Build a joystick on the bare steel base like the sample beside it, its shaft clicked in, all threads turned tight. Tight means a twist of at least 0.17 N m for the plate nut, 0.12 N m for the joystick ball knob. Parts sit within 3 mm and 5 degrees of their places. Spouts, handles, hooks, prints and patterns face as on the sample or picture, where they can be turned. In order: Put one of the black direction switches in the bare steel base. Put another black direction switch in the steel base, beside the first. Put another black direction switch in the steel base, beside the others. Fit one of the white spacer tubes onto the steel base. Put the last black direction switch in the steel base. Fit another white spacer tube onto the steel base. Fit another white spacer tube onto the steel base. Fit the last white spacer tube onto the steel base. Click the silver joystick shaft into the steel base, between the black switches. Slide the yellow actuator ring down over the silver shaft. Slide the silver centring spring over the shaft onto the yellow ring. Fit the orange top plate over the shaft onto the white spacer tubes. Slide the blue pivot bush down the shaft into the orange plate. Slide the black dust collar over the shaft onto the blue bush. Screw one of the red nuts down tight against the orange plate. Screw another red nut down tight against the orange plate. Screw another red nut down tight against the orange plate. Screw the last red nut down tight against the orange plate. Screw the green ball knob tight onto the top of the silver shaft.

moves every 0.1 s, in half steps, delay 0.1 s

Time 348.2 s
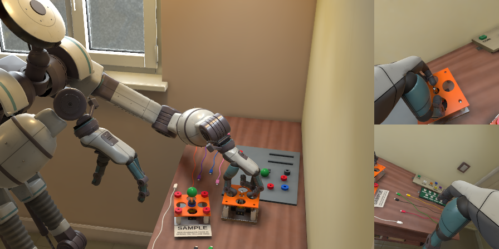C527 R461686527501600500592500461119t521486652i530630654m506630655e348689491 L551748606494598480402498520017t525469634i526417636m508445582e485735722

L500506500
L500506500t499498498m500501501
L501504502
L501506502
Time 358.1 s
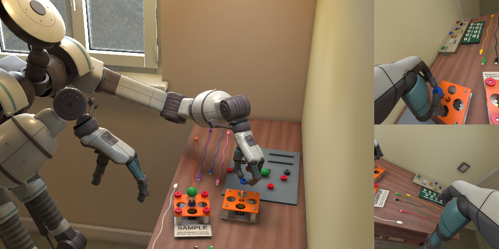C527 R461686527501600500592500461119t521486652i530630654m506630655e348690491 L553734606494600494441501581010t525465634i527425635m509444580e493721725

L498518501m500501503
Lm500501504
L500502500t500499499m500501504
hold
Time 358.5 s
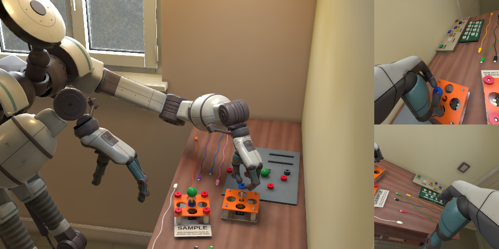C527 R461686527501600500592500461119t521486652i530630654m506630655e348690491 L552737606494600494441501581009t524464634i526425636m509445582e492723725

hold
hold
L500502500
L498504501
L498506501
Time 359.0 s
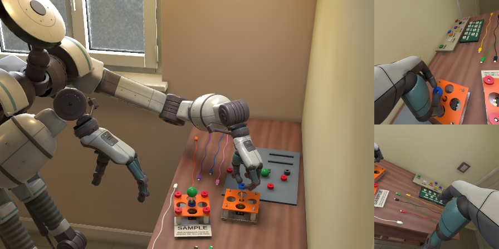C527 R461686527501600500592500461119t521486652i530630654m506630655e348690491 L552737606494600494441501581009t524465634i526425636m509445584e492723725

L500506500
hold
L500506500
L500506500
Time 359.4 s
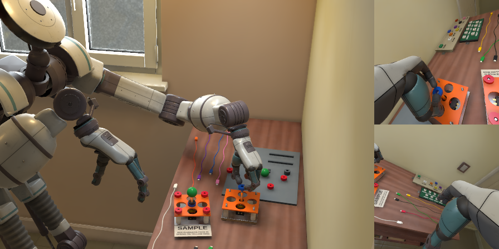C527 R461686527501600500592500461119t521486652i530630654m506630655e348690491 L552738606493600494441501581009t524465634i526425636m509445584e492723725

L500508500
hold
L499506498
L499506498
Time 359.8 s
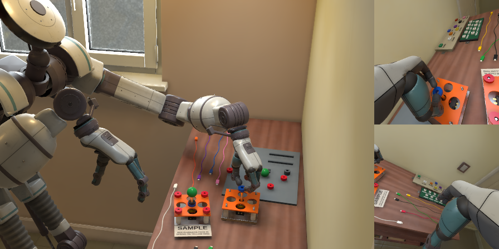C527 R461686527501600500592500461119t521486652i530630654m506630655e348690491 L552740606493600494441501581009t524465634i526425636m509445584e492724725

L500508500
L500506500
L500506500
L500506500
